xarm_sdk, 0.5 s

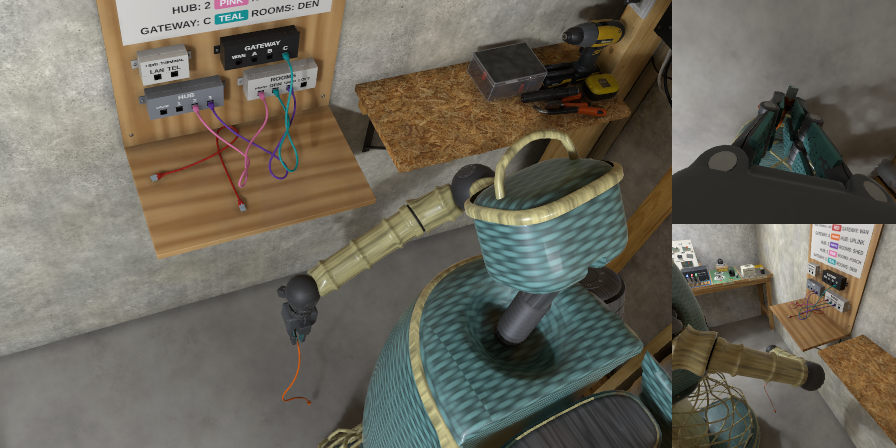R 512 46 513, 0 0 -100, -10 -99 0, 12. Base. Camera -175 522 2260, 45 -35 -82, -46 -88 12
arm.set_servo_cartesian([511.9, 45.8, 513.3, 179.8, -0.2, -6.0])
arm.set_gripper_position(88)
base.move(0.0, 0.0, 0.0)

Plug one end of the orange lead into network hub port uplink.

arm.set_servo_cartesian([511.9, 45.8, 514.0, 179.7, -0.1, -6.0])
arm.set_gripper_position(2)
